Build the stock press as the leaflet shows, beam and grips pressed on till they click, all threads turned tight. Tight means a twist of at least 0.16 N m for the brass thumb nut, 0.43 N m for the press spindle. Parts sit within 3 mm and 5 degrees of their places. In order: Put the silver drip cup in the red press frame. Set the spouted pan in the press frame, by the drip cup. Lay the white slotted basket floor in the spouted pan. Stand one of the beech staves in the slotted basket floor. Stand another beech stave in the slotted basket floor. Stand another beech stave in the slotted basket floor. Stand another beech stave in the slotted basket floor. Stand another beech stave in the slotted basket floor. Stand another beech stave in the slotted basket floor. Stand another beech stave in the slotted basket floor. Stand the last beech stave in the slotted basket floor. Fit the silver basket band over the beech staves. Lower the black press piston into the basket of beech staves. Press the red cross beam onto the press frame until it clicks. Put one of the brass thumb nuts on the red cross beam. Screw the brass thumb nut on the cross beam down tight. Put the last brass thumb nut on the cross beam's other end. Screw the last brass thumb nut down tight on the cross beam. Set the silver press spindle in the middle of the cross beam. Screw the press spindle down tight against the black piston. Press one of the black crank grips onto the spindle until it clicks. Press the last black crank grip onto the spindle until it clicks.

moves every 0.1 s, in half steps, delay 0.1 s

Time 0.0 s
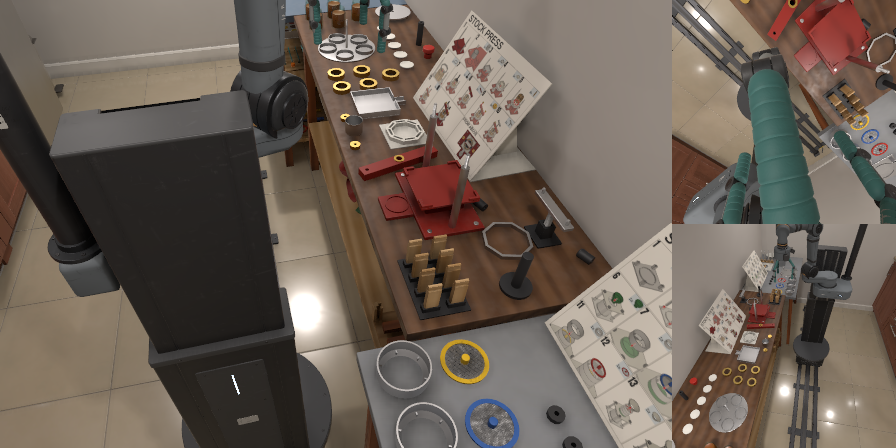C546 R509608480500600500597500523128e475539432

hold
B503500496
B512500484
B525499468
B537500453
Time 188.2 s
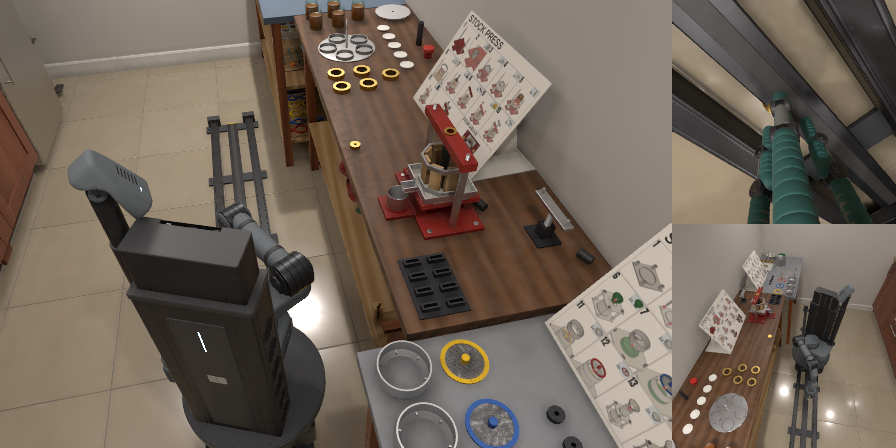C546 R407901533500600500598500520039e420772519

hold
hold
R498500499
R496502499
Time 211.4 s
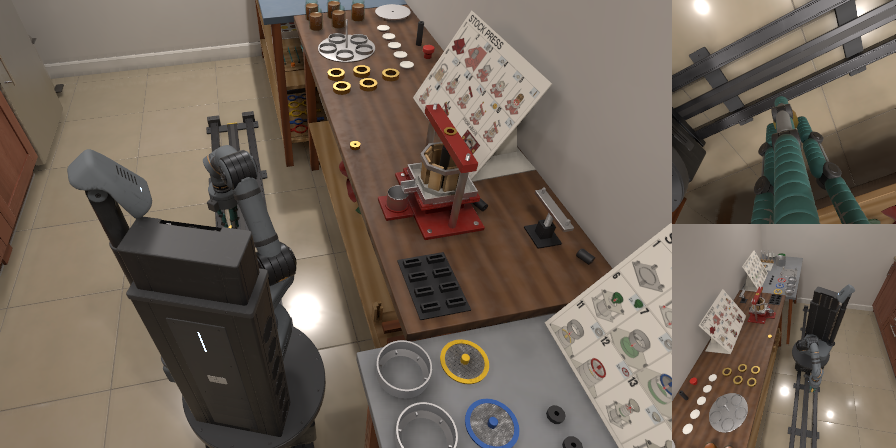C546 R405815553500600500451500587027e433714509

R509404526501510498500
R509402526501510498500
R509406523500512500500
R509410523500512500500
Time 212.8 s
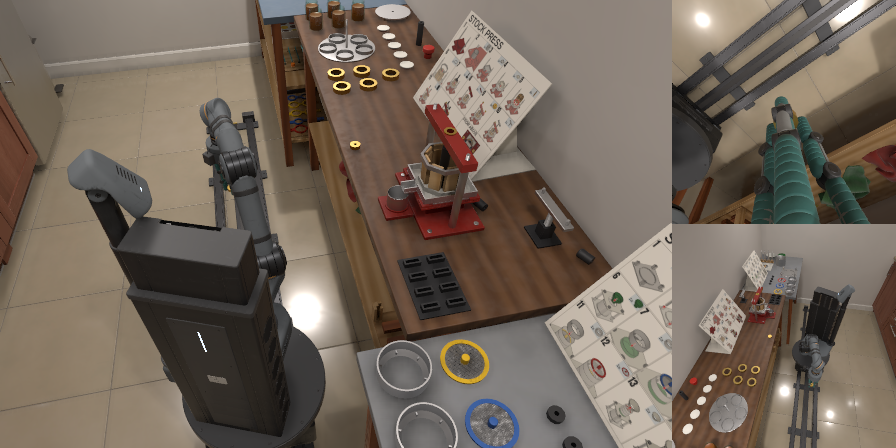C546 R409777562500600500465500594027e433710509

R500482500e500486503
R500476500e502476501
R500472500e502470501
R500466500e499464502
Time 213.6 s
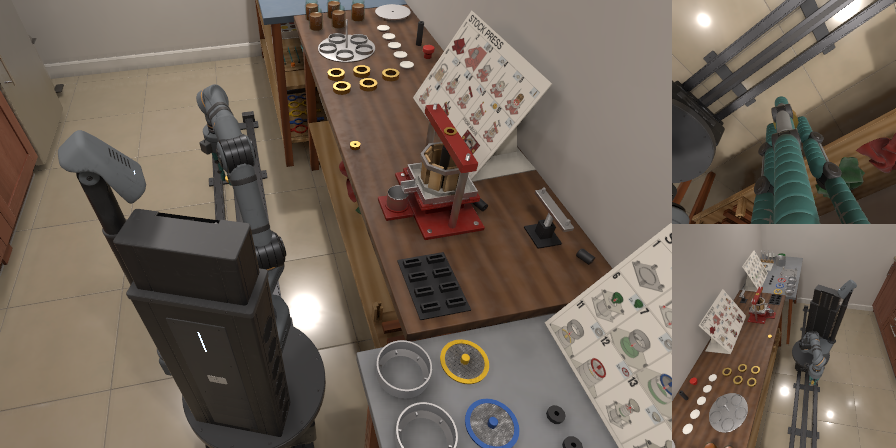C546 R409765562500600500465500594027e433699509

R500460500e499462502
R500462500e500462500
R500462500e500462500
R500464500e500462500
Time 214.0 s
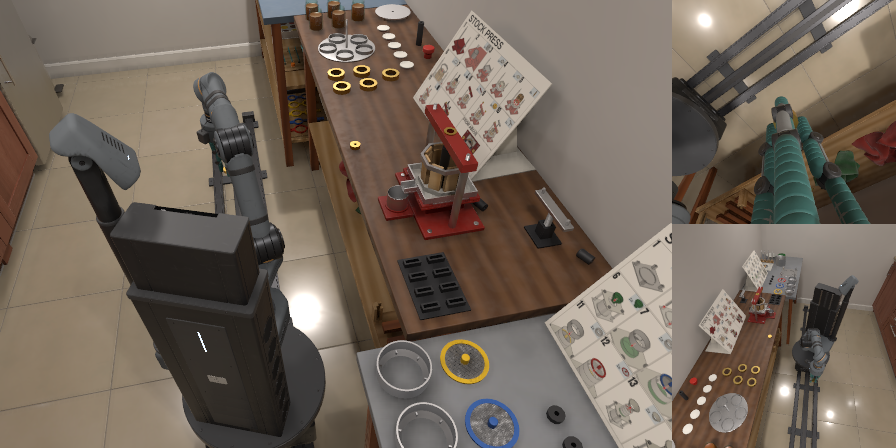C546 R409755562500600500465500594027e433690509

R500464500e500462500
R500460500e500462500
R500460500e500462500
R500462500e500462500
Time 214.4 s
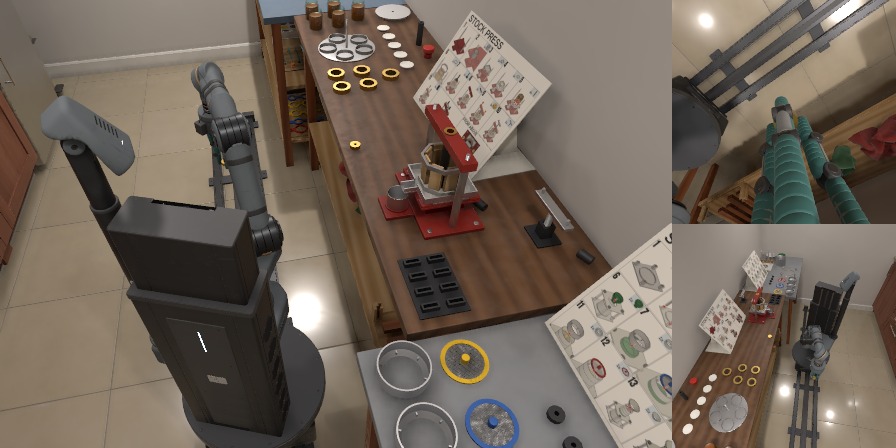C546 R409747562500600500465500594027e433682509

R500464500e500462500
R500462500e500462500
R500460500e500462500
R500464500e500462500
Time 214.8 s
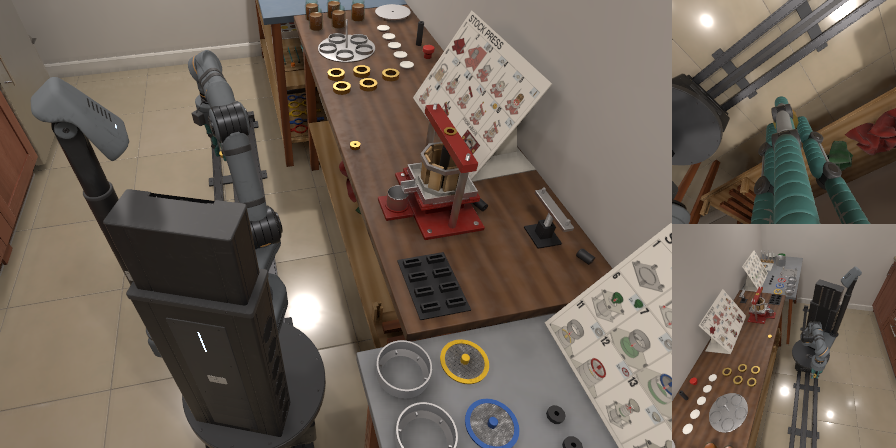C546 R409739562500600500465500594027e433674509

R500464500e500462500
R500462500e500462500
R500460500e500462500
R500464500e500462500
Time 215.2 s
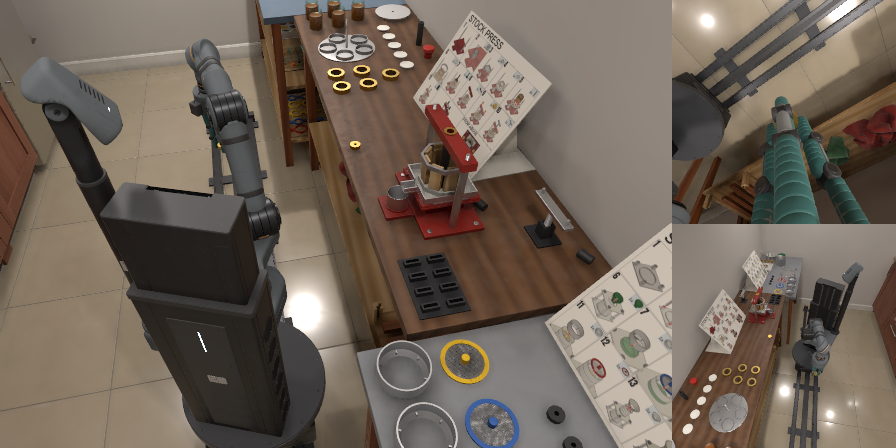C546 R409731562500600500465500594027e433666509

R500462500e500462500
R500460500e500462500
R500460500e500462500
R500464500e500462500
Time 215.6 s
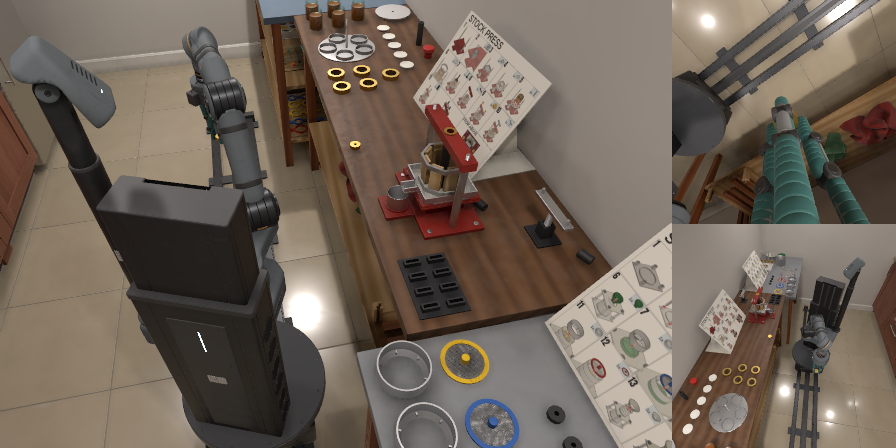C546 R409722562500600500465500594027e433657509

R500464500e500462500
R500462500e500462500
R500462500e500462500
R500462500e500462500
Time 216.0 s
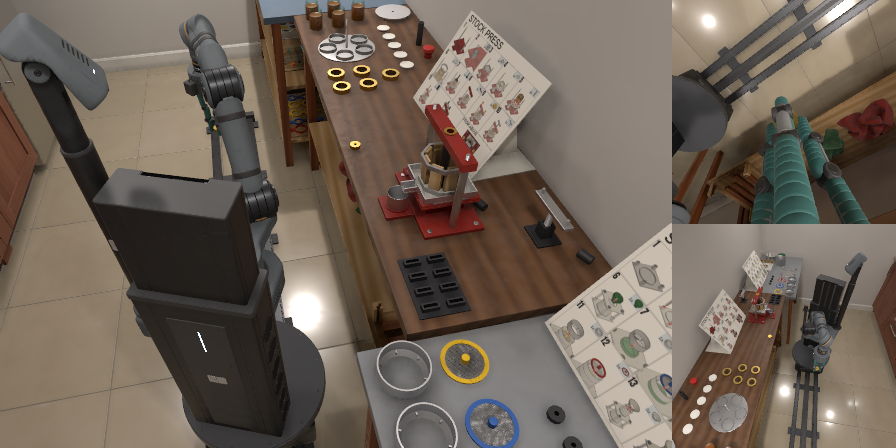C546 R409714562500600500465500594027e433649509

R500462500e500462500
R500460500e500462500
R500460500e500462500
R501464498e500462500
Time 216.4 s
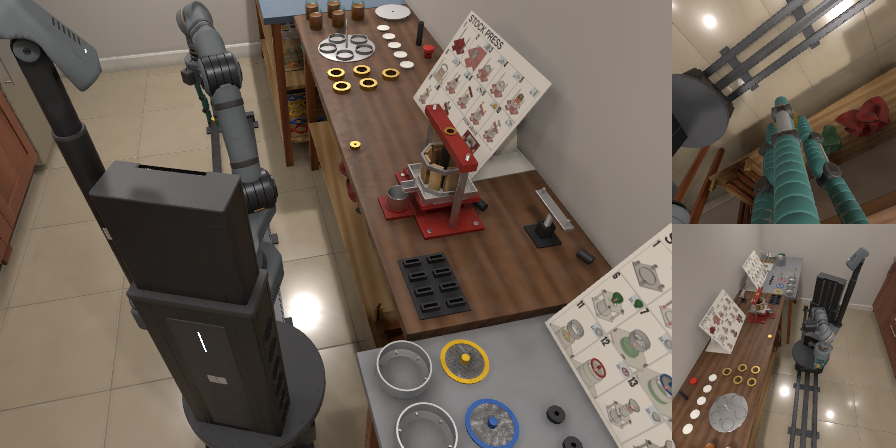C546 R409706562500600500465500594027e433641509

R501462498e500462500
R500464500e500462500
R500464500e502462501
R500462500e499462502
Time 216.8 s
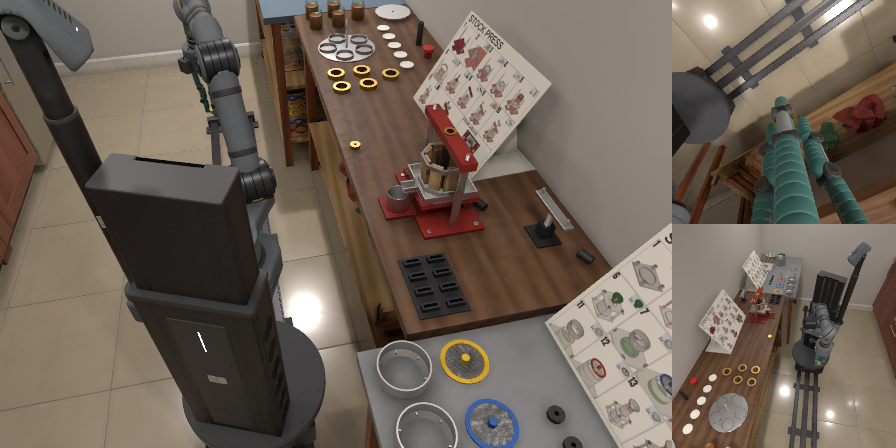C546 R409698562500600500465500594027e433633509

R502460501e499462502
R500462500e500462500
R500462500e500462500
R500462500e500462500
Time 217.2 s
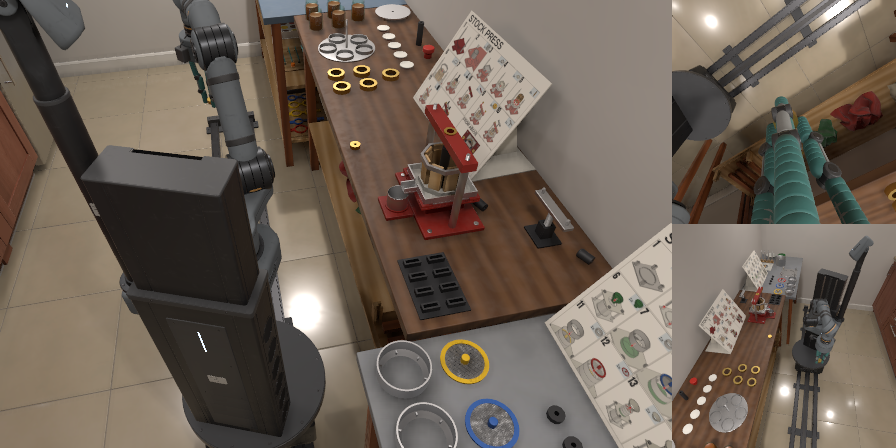C546 R409690562500600500465500594027e433625509

R500462500e500462500
R500464500e500462500
R500466500e502462501
R500472500e503462500
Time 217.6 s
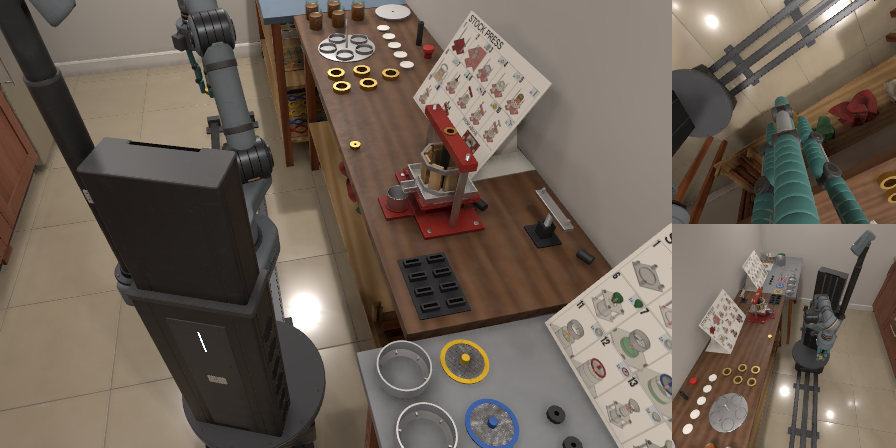C546 R409682562500600500465500594027e433616509

R500480500e500470500
R498486499e500484500
Re500494500
hold
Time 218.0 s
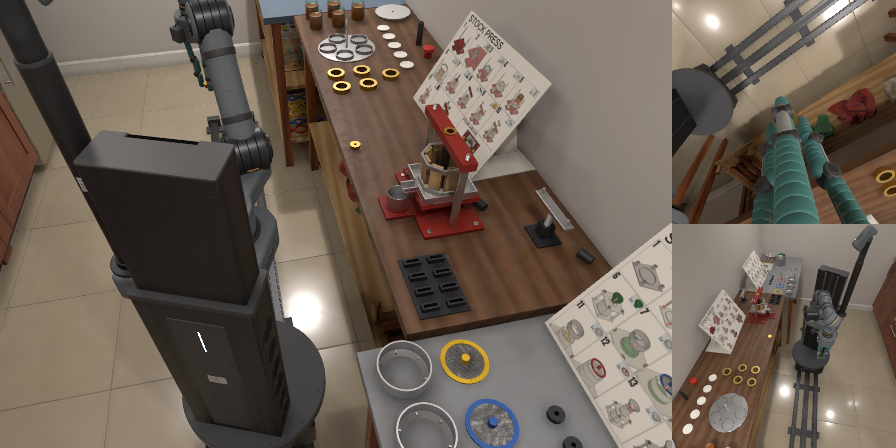C546 R409677562500600500465500594027e434610509

hold
R500498500
R500494500
R500488500e499490502
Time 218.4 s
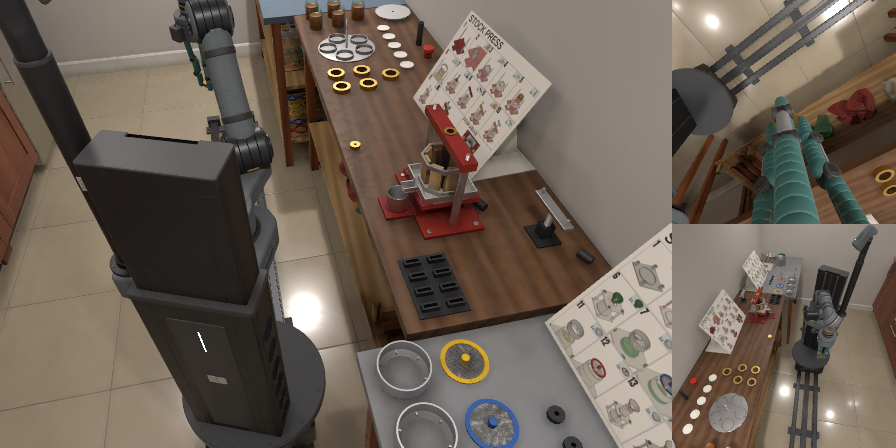C546 R409677562500600500465500594027e434610509

R500480500e500478500
R500472500e500470500
R500464500e500466500
R500454500e499462502
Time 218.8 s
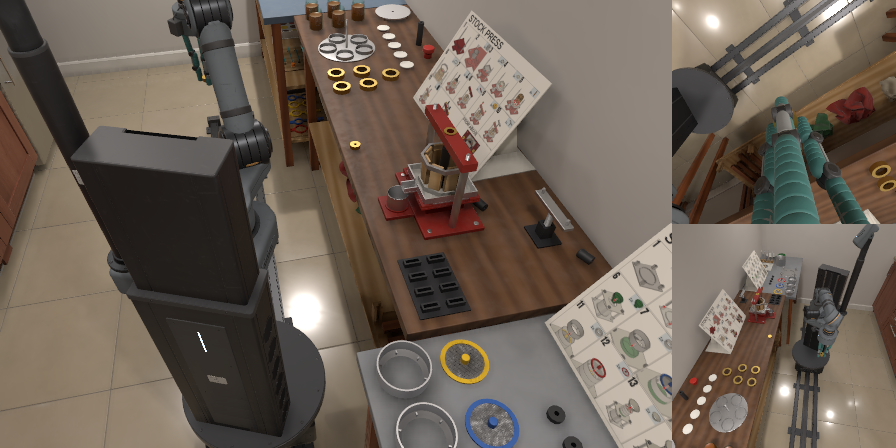C546 R409672562500600500465500594027e434606509

R500450500e499460502
R500452500e499460502
R500458500e499460502
R500460500e500460500
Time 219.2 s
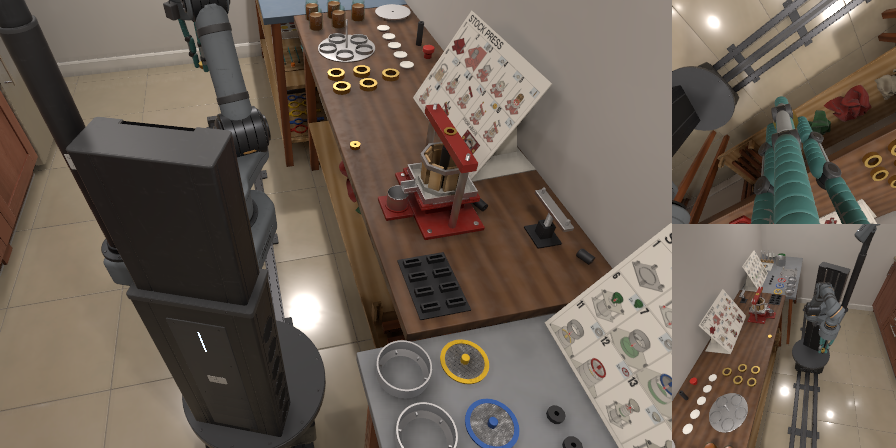C546 R409662562500600500465500594027e433598509

R500458500e500460500
R500460500e500460500
R501464498e500460500
R500464500e500460500
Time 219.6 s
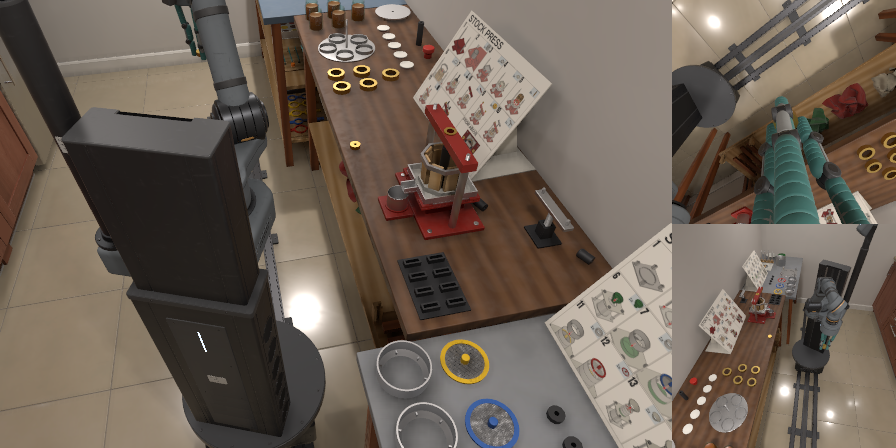C546 R409653562500600500465500594027e433589509

R500458500e500460500
R500458500e500460500
R500460500e500460500
R500458500e499460502
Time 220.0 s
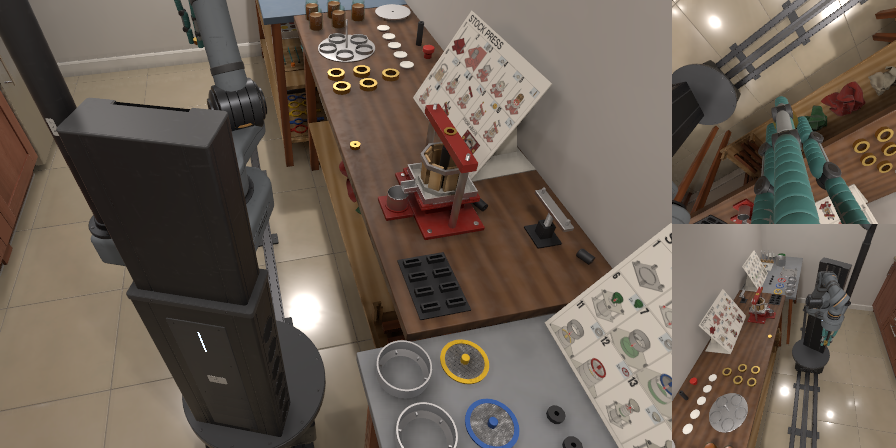C546 R409645562500600500465500594027e433580509

R500460500e500460500
R500462500e500460500
R500460500e500460500
R500460500e500460500
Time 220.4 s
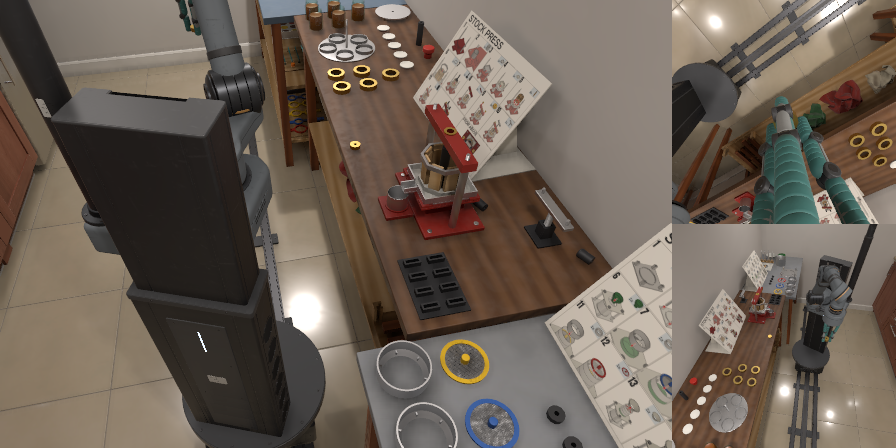C546 R409636562500600500465500594027e433572509

R500460500e500460500
R500460500e500460500
R500460500e500460500
R500460500e500460500
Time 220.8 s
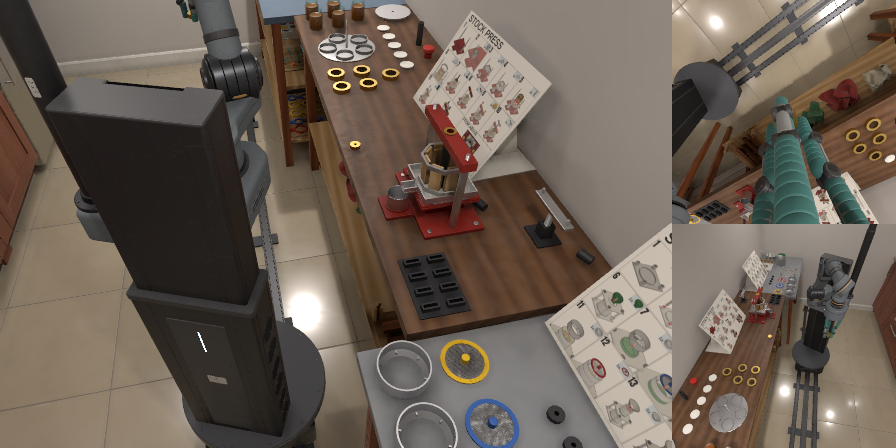C546 R409627562500600500465500594027e433563509

R500460500e500460500
R500460500e500460500
R500460500e500460500
R500462500e500460500
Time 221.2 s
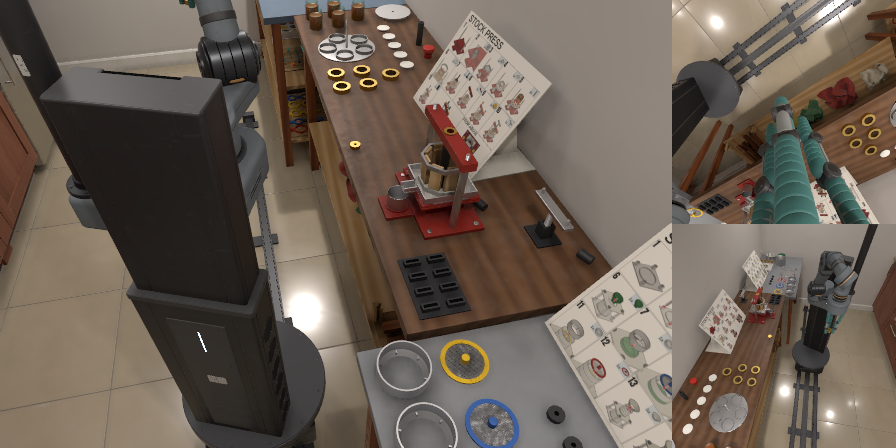C546 R409619562500600500465500594027e433554509

R500466500e501460498
R500474500e503464500
R500484500e503476500
hold
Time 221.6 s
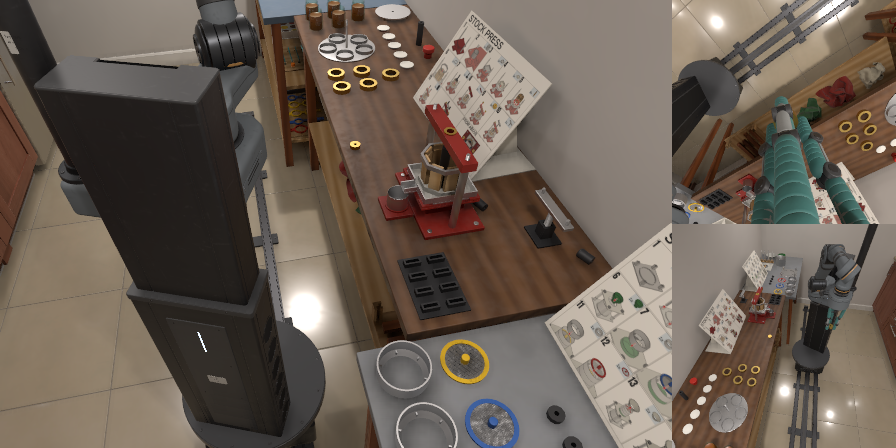C546 R409612562500600500465500594027e434546509

hold
hold
hold
hold
B500500495
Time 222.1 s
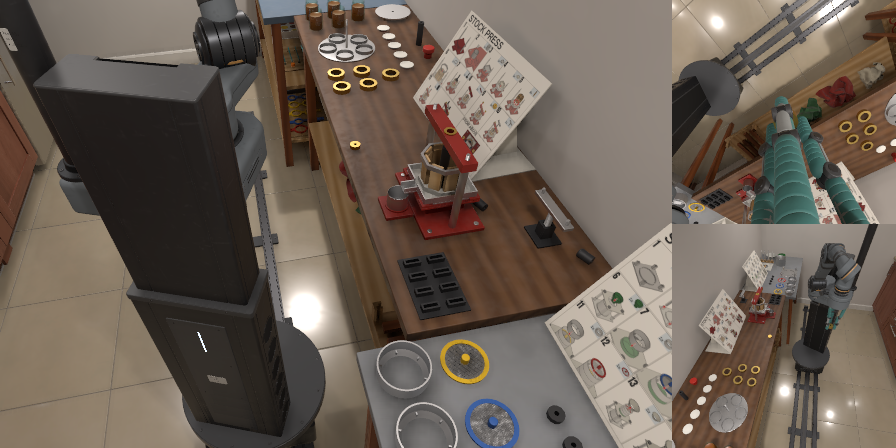C546 R409612562500600500465500594027e434545509

B499500487
B498499478
B498499469
B498499461
